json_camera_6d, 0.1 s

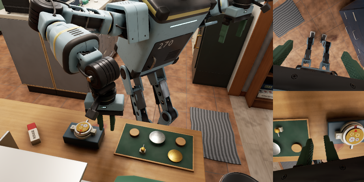R -97 115 658, -4 79 61, -100 -5 1, 25. L 392 -227 835, -3 79 62, -82 34 -47, 110. Base. Camera 600, 3 -79 -62
{"right": {"position": [-0.097, 0.115, 0.658], "rotation": [-0.034, 0.613, -0.789, -0.999, -0.048, 0.005], "gripper": 0.025}, "left": {"position": [0.392, -0.227, 0.835], "rotation": [0.577, 0.518, -0.631, -0.816, 0.337, -0.470], "gripper": 0.110}, "base": [0.000, 0.000, 0.000]}

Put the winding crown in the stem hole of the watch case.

{"right": {"position": [-0.068, 0.122, 0.654], "rotation": [-0.086, 0.608, -0.789, -0.996, -0.074, 0.051], "gripper": 0.025}, "left": {"position": [0.392, -0.227, 0.835], "rotation": [0.577, 0.518, -0.631, -0.816, 0.336, -0.470], "gripper": 0.110}, "base": [0.000, 0.000, 0.000]}
